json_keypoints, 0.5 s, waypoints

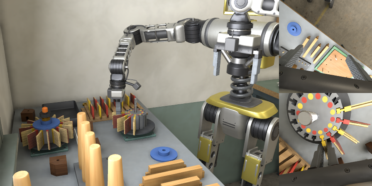R 404 -337 89, 0 0 -100, 72 69 0, 11. L 369 164 355, 0 0 -100, 0 100 0, 110. Base. Camera 1144 577 585, -65 -69 -32, -73 69 0
{"right": {"points": [404.3, -337.7, 208.8, 393.2, -348.0, 88.8, 415.6, -326.6, 88.9]}, "left": {"points": [368.9, 164.2, 475.0, 368.9, 229.1, 355.0, 369.1, 99.1, 355.0]}, "base": [0.0, 0.0, 0.000]}

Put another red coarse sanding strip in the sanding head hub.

{"right": {"points": [404.9, -337.6, 221.2, 391.7, -350.0, 101.3, 417.1, -325.9, 101.2]}, "left": {"points": [369.0, 164.0, 474.5, 368.9, 229.0, 354.5, 369.1, 99.0, 354.6]}}
